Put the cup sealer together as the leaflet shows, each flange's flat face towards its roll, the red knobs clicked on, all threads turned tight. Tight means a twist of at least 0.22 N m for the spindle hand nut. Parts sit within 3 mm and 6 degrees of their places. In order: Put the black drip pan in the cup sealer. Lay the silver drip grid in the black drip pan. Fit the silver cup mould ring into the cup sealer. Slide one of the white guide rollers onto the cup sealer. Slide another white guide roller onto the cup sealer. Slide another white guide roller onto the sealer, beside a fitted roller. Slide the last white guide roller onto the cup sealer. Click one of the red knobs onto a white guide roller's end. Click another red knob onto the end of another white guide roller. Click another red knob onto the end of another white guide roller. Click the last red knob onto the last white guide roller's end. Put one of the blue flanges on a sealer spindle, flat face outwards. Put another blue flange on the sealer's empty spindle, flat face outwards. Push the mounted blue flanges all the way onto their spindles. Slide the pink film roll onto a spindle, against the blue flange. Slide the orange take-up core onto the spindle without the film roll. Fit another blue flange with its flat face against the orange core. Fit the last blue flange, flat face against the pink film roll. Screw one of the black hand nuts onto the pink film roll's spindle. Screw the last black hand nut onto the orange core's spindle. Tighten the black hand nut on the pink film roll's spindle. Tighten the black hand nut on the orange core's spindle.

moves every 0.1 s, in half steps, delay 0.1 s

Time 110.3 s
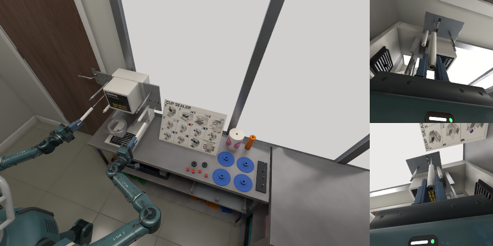C550 R438715400531501595499600500016e473704295 L350713431554500584500400500017e256719349

R504500509 L502498508
R504498514 L505498512
R507498517 L507500517
R506500514 L505500516
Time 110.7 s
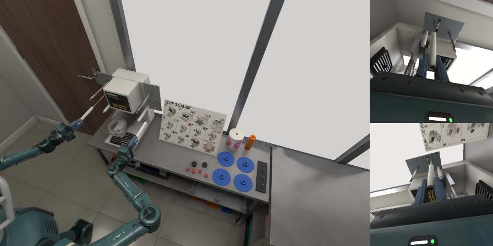C550 R439715402531501595499600500016e472704296 L351713433553500584500400500017e257719349

R503500511 L503500511
R502498505
hold
R500500500
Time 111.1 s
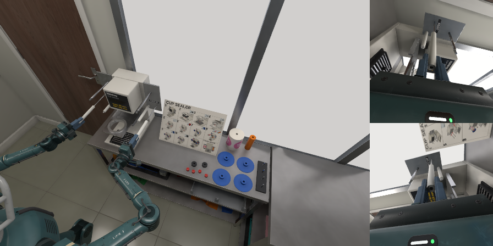C550 R440714405531501595499600500016e472704297 L352713435554500584500400500017e258719351

hold
hold
hold
hold
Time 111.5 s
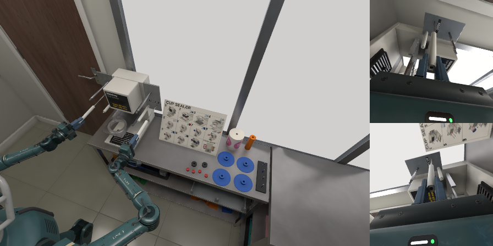C550 R440714405531501595499600500016e472704297 L352713435554500584500400500017e258719351

R502500508 L504500509
R506500519 L507500520
R511500538 L511500538
R517500552 L517500552
